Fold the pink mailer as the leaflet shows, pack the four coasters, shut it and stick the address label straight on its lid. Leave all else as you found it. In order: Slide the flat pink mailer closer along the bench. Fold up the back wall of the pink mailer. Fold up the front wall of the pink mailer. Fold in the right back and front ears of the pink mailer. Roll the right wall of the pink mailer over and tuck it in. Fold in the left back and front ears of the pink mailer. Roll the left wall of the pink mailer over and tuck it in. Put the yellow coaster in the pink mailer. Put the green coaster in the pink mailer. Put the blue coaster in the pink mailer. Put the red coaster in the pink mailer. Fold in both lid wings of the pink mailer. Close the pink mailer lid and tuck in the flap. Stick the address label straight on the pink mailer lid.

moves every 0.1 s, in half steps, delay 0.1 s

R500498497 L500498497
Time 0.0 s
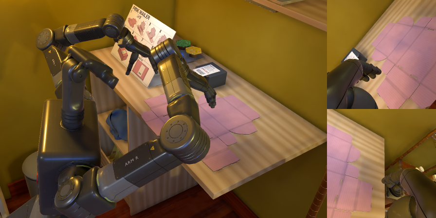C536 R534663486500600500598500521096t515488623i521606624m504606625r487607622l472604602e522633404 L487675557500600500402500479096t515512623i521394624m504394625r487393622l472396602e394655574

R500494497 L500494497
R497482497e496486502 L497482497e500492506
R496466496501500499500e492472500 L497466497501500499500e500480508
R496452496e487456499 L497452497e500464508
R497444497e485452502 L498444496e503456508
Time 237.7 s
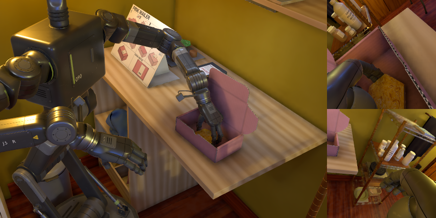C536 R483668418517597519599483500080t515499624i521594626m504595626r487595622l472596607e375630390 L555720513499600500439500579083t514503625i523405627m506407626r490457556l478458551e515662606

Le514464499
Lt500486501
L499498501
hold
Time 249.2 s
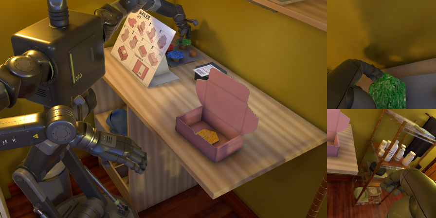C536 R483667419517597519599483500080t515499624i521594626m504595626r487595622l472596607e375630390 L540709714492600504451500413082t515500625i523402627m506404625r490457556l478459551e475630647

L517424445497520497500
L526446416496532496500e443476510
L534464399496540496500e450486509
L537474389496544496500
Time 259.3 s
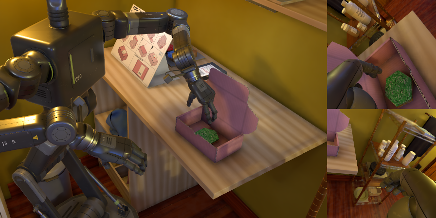C536 R483668418517597519599483500080t515499624i521594626m504595626r487595622l472596607e375630390 L544694519504598520430489571096t515512623i523394624m506393625r490460566l479461560e521640607

L417482563520468526500
L417482563520468526500
L420482563521468527500
L429484565521470527500e492480515
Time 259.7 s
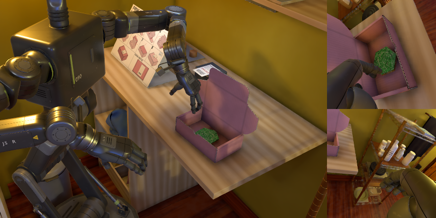C536 R483668418517597519599483500080t515499624i521594626m504595626r487595622l472596607e375630390 L528691531484594531421469553096t515512623i524394624m506393625r490460566l479461560e519637609

L442486569520470526500e486484525
L462488570515466519500
L477490568508462509500
L494492567501458499500
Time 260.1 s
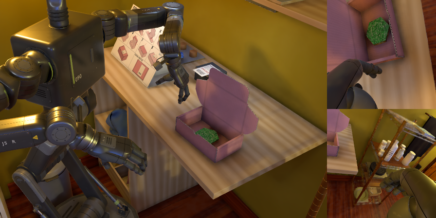C536 R483668418517597520598483500080t515499624i521594626m504595626r487595622l472596607e375630390 L515688544464586536418452532096t515512623i523394624m506393625r490460566l479461560e517635614

L504490568498458493500
L513490570497458492500
L520492571497458492500
L523494571497458492500
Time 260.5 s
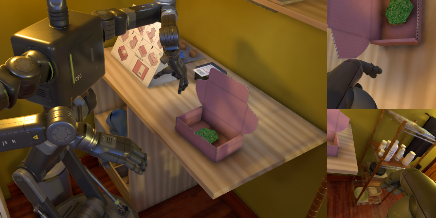C536 R483668418517597519598483500080t515499624i521594626m504595626r487595622l472596607e375630390 L515686556458587525411454509096t515512623i523394624m506393625r490460566l479461560e507634626

L525492571497458492500
L525492571497458492500
L527492572497458489500
L526494574497456489500
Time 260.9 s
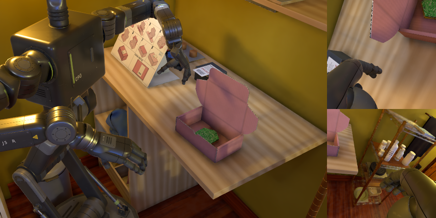C536 R483668418517597519598483500080t515499624i521594626m504595626r487595622l472596607e375630390 L519685568458590510410459486096t515512623i523394624m506393625r490460566l479461560e495632636

L524492572498458490500
L523492571497458492500
L525492571497458492500
L527496569497458492500
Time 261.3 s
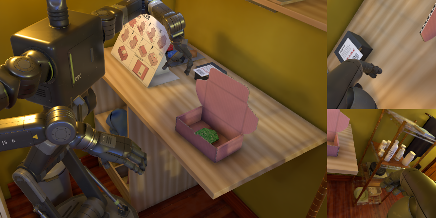C536 R483668418517597519598483500080t515499624i521594626m504595626r487595622l472596607e375630390 L524684582462593497415464462096t515512623i523394624m506393625r490460566l479461560e483631643

L527498569498458490500e453500520
L531500573502460491500e463502515
L537502581508462494500e478504510
L549508592517466496500
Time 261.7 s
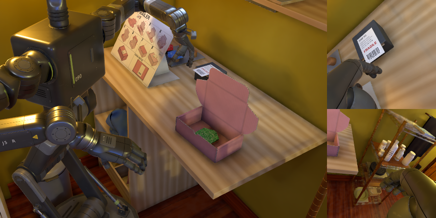C536 R483668418517597519599483500080t515499624i521594626m504595626r487595622l472596607e375630390 L529684595470594486426468440096t515512623i523394624m506393625r490460566l479461560e474631647

L557516599523468499500
L563520601527470500500
L564522603528470501500
L566522604531472501500
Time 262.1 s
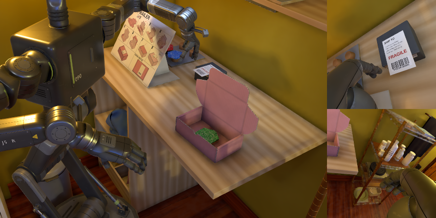C536 R483667418517597519598483500080t515499624i521594626m504595626r487595622l472596607e375630390 L539686613474596491441477422096t515512623i523394624m506393625r490460566l479461560e474631647

L564522603531472501500
L564522603530472500500
L564524603530470500500
L551522599528470501500
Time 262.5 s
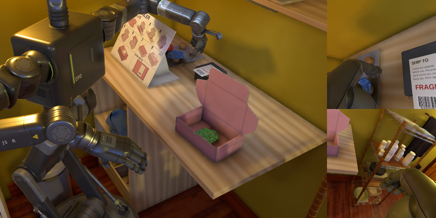C536 R483668418517597519598483500080t515499624i521594626m504595626r487595622l472596607e375630390 L551690633473596504457492410096t515512623i523394624m506393625r490460566l479461560e482632644

L531520595528468501500
L506512580520466499500
L487508563510462495500
L469502550501458493500
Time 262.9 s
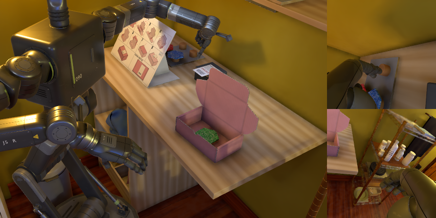C536 R483668418517597519599483500080t515499624i521594626m504595626r487595622l472596607e375630390 L558694652471595514477507403096t515512623i523394624m506393625r490460566l479461560e490634639

L459502543498458490500
L449500543498458490500
L442498542497458492500
L439498539497458492500
